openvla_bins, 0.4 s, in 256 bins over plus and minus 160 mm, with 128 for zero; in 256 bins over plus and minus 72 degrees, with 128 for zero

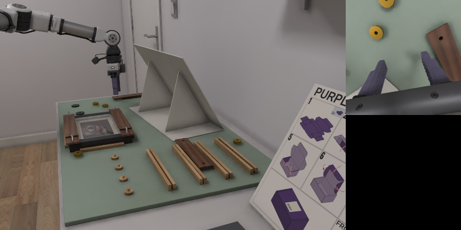R -243 -107 1541, 5 96 26, -2 -26 97, 60. Base. Camera 456, -4 -95 -32

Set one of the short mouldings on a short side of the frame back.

150 113 181 131 101 122 140 128 128 128
